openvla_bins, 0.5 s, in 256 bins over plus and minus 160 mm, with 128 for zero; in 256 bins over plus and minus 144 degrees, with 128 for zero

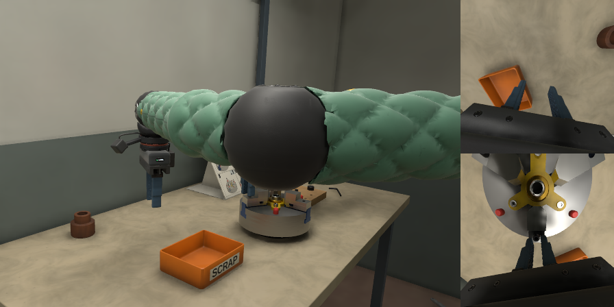R 50 104 1076, -4 98 21, 62 19 -76, 16. L -181 106 903, -5 98 21, -41 -21 89, 46. Base. Camera 451, 5 -98 -21

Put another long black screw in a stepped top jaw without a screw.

133 128 128 130 76 117 37 128 128 128 128 128 128 106 128 128 128
